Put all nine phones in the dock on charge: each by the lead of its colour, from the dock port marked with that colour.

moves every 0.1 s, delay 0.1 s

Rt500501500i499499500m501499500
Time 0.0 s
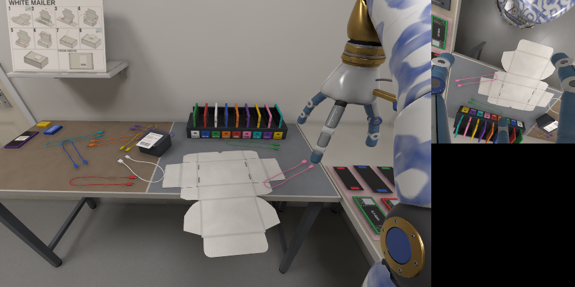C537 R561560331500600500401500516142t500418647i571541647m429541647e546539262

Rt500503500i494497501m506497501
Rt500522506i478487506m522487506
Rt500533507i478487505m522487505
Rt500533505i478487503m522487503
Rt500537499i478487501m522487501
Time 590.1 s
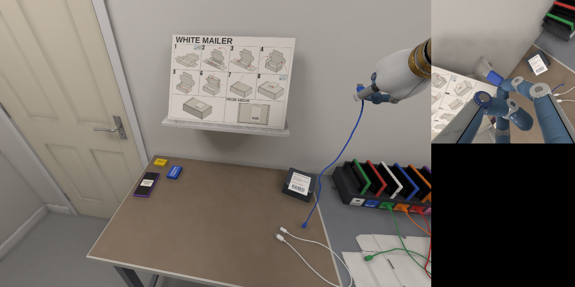C537 R594552357512568572489573433011t500527599i506503644m494503644e596556246

R526516495496505501500
R528513495496504501500
R529513494495504501500
R530514493494504501500
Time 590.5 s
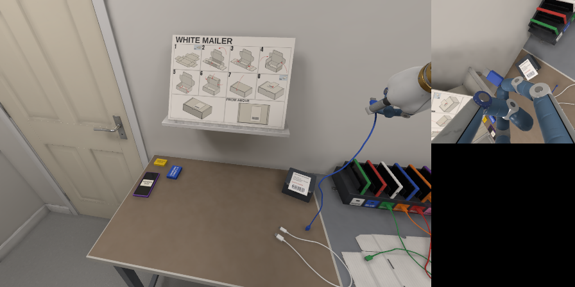C537 R606558355515573567483569429011t500528599i506503644m494503644e599558245

R533516492493504502500
R536517492492504502500
R540518491491505502500
R542519491490505503500
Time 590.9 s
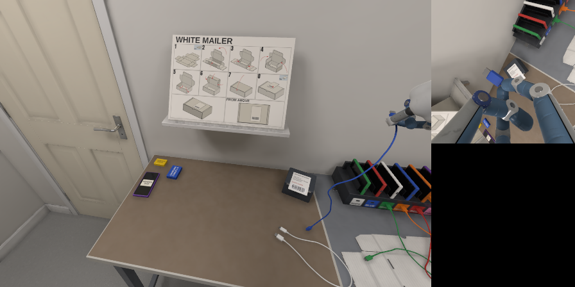C537 R619565352516579559478561424011t500527599i506503644m494503644e602561248

R543519491490505503500
R542520490490505503500
R537524488491504502500
R530528486493502501500
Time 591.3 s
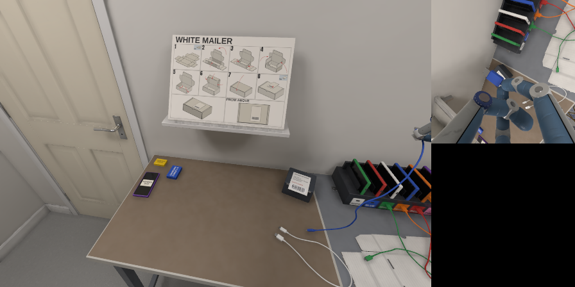C537 R639575346515588544469547417011t500527599i506503644m494503644e605564254

R522535482495499501500
R515541478498497500500
R509545475500495500500
R506547474501494500500
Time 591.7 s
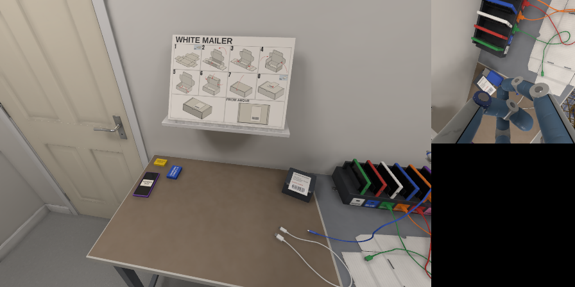C537 R646590339514590541471543415011t500528599i506503644m494503644e611571243

R505548474501493500500
R505548474501493500500
R505548476500493500500
R505547481500494500500
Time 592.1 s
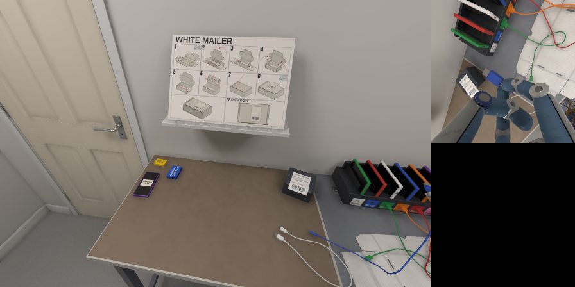C537 R648611328510589544480545413011t500527599i506503644m494503644e615582227

R507546490499495500500
R510543500
R511541512498498501500e512520511
R512540521497499501500e514519522
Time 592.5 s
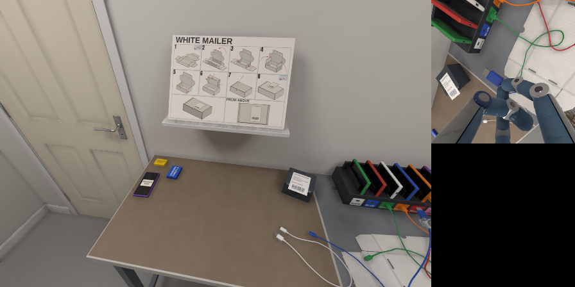C537 R651630325507590543485544411011t500528599i506503644m494503644e619592225

R514540525496500500500e513517527
R514539525496500500500
R514537525497500500500
R513536526497501500500
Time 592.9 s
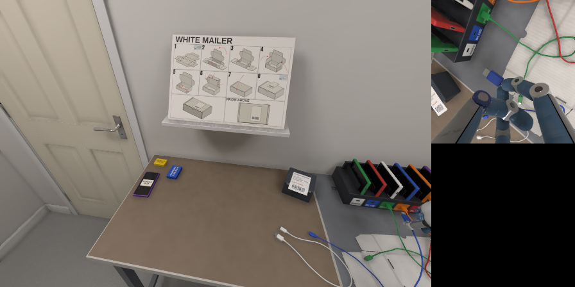C537 R657647335505592539486539409011t500527599i506503644m494503644e625599237

R511533525
R510529524498500499500
R508523522
R506518521
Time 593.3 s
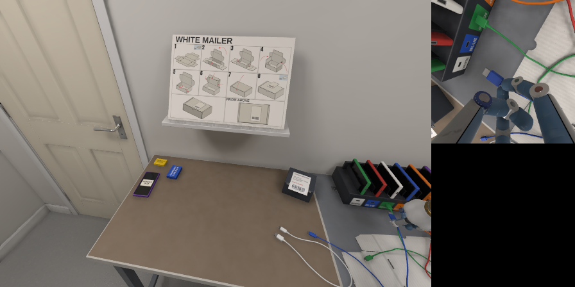C537 R661661346505593535486536408011t500527599i506503644m494503644e627605250

R504514518
R503511515
R502507511
R501504506
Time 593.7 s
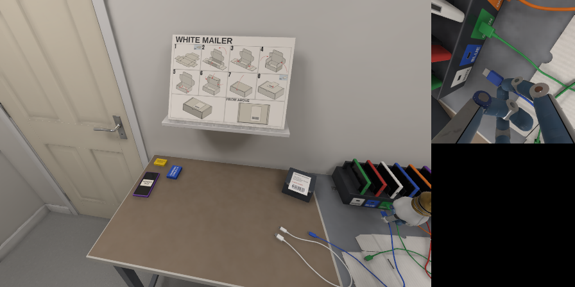C537 R663667353505593535486536408011t500528599i506503644m494503644e627608257

R500502503
hold
hold
hold
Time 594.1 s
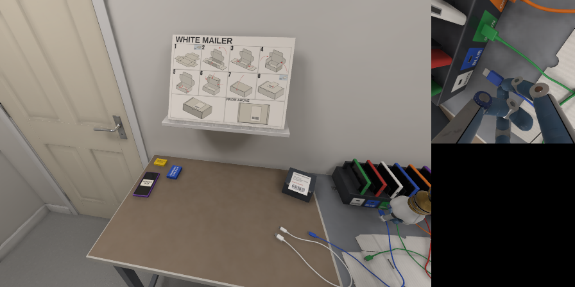C537 R663668354506593535486536408011t500527599i506503644m494503644e627609258

hold
hold
hold
hold
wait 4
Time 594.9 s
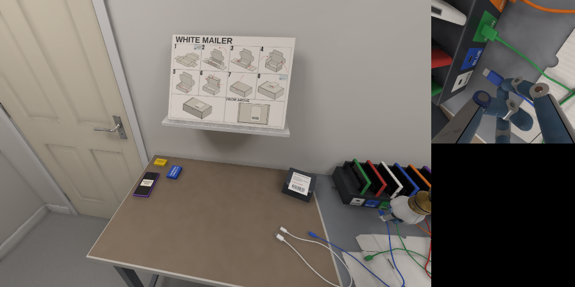C537 R663668354506593535486536408011t500527599i506503644m494503644e627609257

hold
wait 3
R501500506499500500500
R502501511
R502501514499500500500
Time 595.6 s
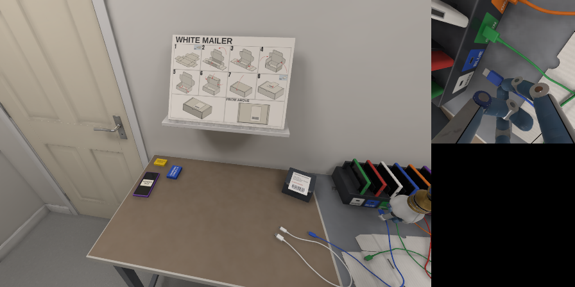C537 R664668356506594534486535407011t500528599i506503644m494503644e626609261

R502501514499499500500
R502501515499499500500
R501501513499500500500
R499503508
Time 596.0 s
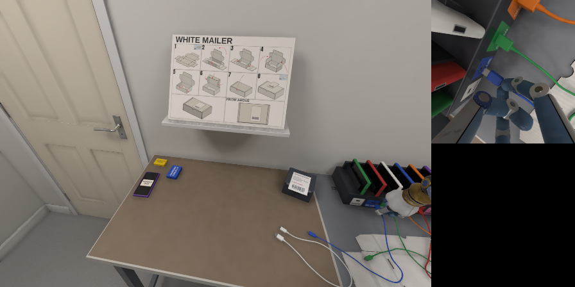C537 R664669363505594533486533407011t500527599i506503644m494503644e625610269

R498505504
R497506502
R497505502
hold
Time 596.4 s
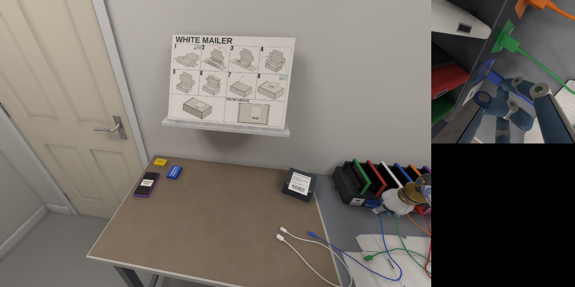C537 R663671364505594533486533407011t500528599i506503644m494503644e625611270

R500499502
R501497504
R501497507
R501498506
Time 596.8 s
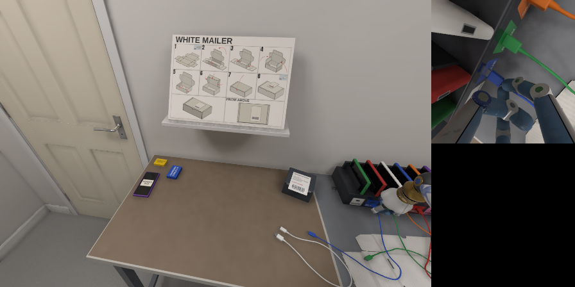C537 R664671365505594533486533407013t500527599i506506644m494506644e624611272

hold
hold
hold
R500501501507500499500
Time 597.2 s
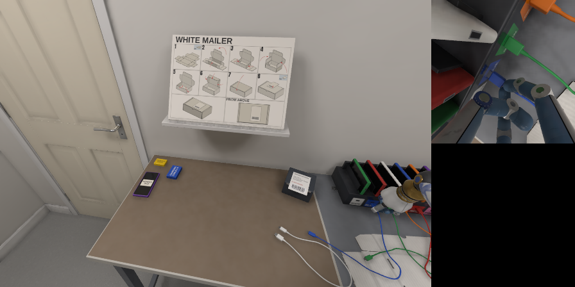C537 R664670365505594533486533407014t500527599i506506644m494506644e624611272

R500501500514500498500e509510466
R501500499517500497500
R500500500517500497500
R500500500517500498500
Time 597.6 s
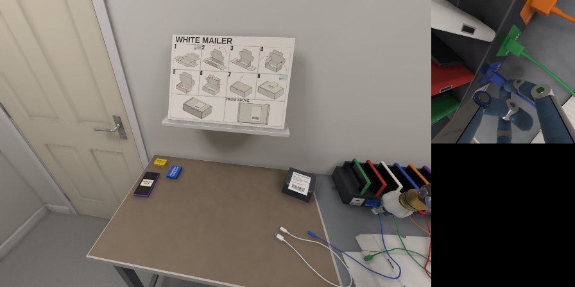C537 R664671365509585552487552416014t500528599i506507644m494507644e628615258

R500500500517500498500
R500501500518501497500
R499500501518501497500
R499500501518500497500e498529474
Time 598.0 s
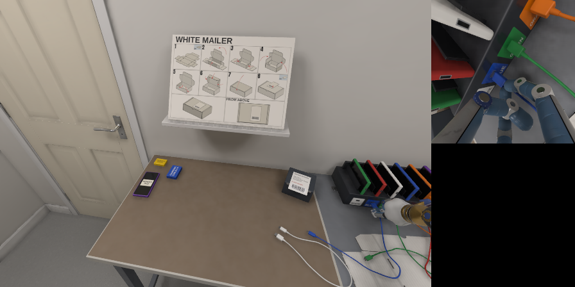C537 R664670365512570570489571431015t500527599i506507645m494508644e628622245

R500500502517500498500
R500500503511500499500
R500500506
hold
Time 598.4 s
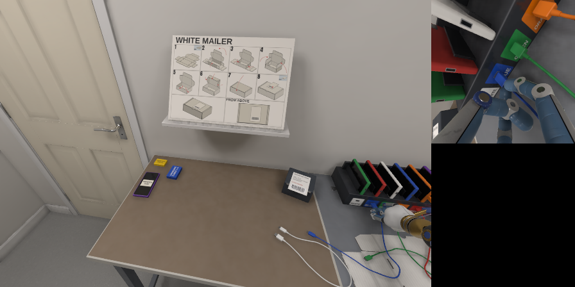C537 R664671365513558580490581442015t500528599i507506645m494508644e627631239

Ri489496494m508496495
R500500504t500500501m508495495
Rt500501502
R500500505
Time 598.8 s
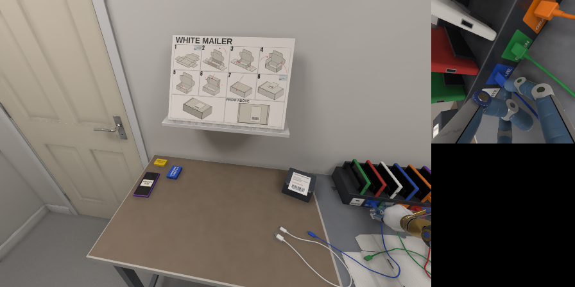C537 R664671365513558580490581443015t500528600i507507645m494508644e627631239

R500499510
R500499515
R501499517
R501500517t500499498
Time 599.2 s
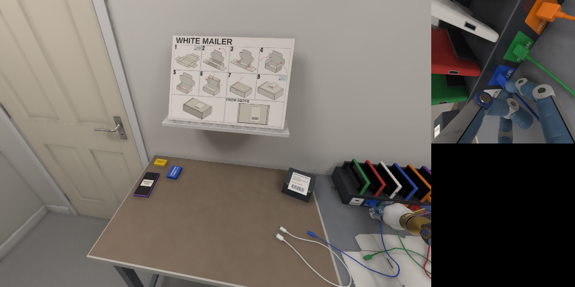C537 R665669368514559580489581442021t500529601i506511644m492512644e628630242

R501501516
R501502515t500499499
R500502511i495494497m506494497
R499503508t500500501
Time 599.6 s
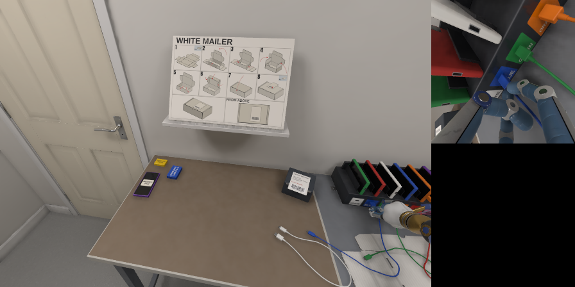C537 R664669368514559579489581442022t500527600i505513644m492513644e628629242

R499503504t500501502
R498503502
R498502502
Rt500499498
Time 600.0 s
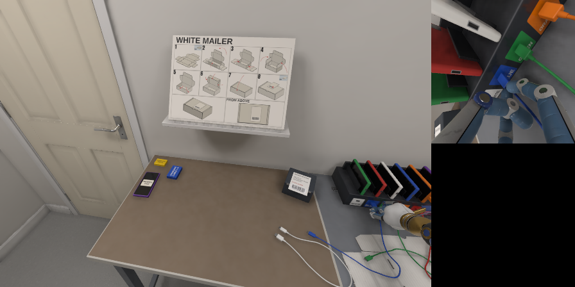C537 R664670366514558580490581443019t500528601i507510644m493510644e628629240

hold
Ri493497497
Ri506503499m494503499
hold
Ri506503499m494504499
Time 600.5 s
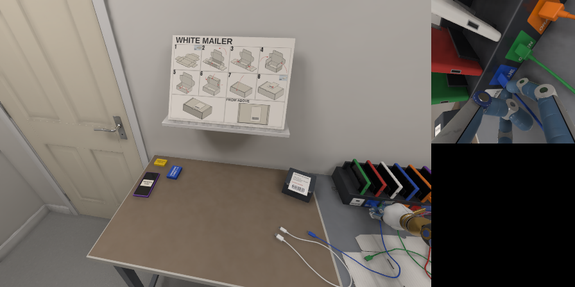C537 R664670366513558580490581443022t500527599i509511642m490511643e628630240

R500501501t500501501i508504500m496503500
Rt500501502i506504502m499501501
Rt500501502i502498503m500497502
Rt500500502i497494501m502495502
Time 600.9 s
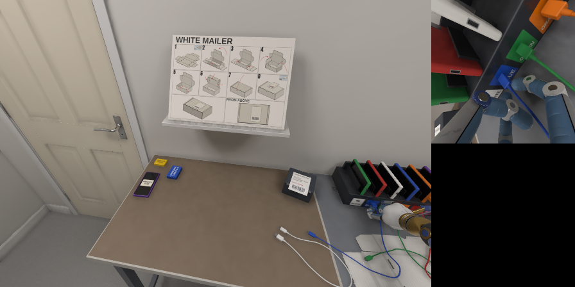C537 R664670367513558581490582443029t500528601i516514645m487512644e628630240

Rt500500501i496493501m501495502
Ri498496502m500497502
Ri500498502
hold
Ri500498501m500499500
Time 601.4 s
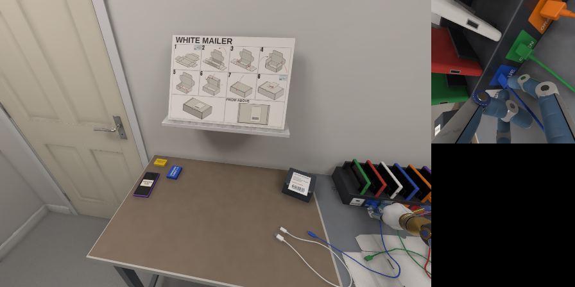C537 R664670367513558581490582443024t500528602i513509646m487509646e628630240

Ri500497501
R500499500i500497501
R500496499i499497499
R499492498i498498498
R498487493i498500497
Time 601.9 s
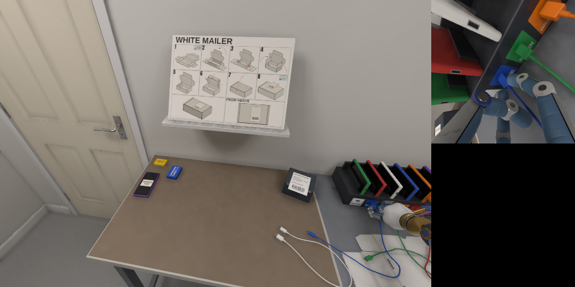C537 R664668366513558581490582443023t500528602i513505647m487508646e628629239

R497483489i500502499
R493483485499497500500
R486485484498493499500i501502501
R479491485497488499500e497505486
